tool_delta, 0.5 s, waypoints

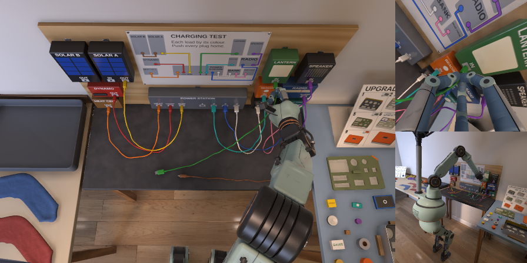R 277 835 455, -3 40 91, 87 -45 22, 0, tips 0 -10 146, 5 2 144, -6 6 146. Base. Camera 1877, 1 94 35, 100 -1 0

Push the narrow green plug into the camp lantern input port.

R501499499500500500516t500491500i511507502m491503501 B500500500
